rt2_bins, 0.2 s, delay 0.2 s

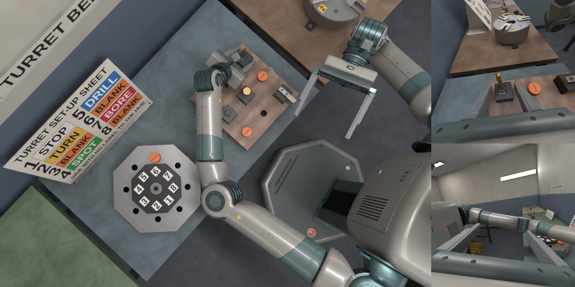R 368 -75 373, -6 100 -7, 95 4 -29, 128. L 652 -219 85, -14 -69 -71, -98 20 0, 62. Camera 555 160 1221, 3 -6 -100, -86 -51 1

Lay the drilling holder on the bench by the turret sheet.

0 128 128 128 128 128 128 0 129 128 128 129 129 128 229
